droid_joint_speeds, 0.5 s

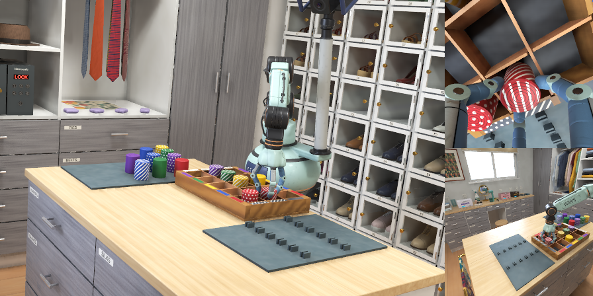R joints -48 53 62 -5 62 -69, 418 486 74, -1 0 -100, -49 87 0, 47, tips 0 -31 146, 29 16 146, -26 16 146. Torso joints 299. Base. Camera 1680 1922 601, -58 -79 -20, -81 57 10

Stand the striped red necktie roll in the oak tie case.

[0.00, 0.00, 0.00, 0.00, 0.00, 0.00, 0.55, 0.000, -0.042, 0.008, 0.045, 0.026, 0.014, -0.047, 0.024, 0.013, 0.000, 0.000, 0.000, 0.000]
